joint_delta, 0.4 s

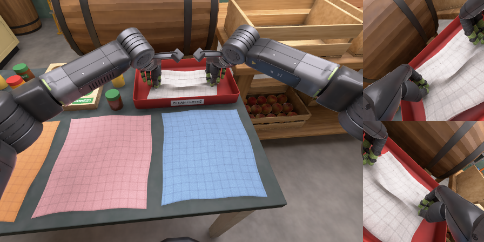R joints 93 31 -84 77 -120 62 -139, 677 -145 21, 1 0 -100, 99 16 1, 0, tips 14 38 125, 22 51 126, 1 51 126, -13 46 122, -28 49 109. L joints 88 19 -76 74 50 -71 49, 672 56 22, 1 -1 -100, -99 12 -1, 0, tips 15 -40 124, 22 -51 126, 4 -50 125, -13 -47 121, -28 -49 109. Torso joints 187. Base. Head -3 42. Camera 156 -5 443, 63 -4 -78, -5 -100 1

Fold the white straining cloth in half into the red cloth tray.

R522502509504520525491501t506537482i497482491m504488494r500500500l500500500 L523496512497519471485500t504468484i498519491m501508496r500500500l500499500 B500500500
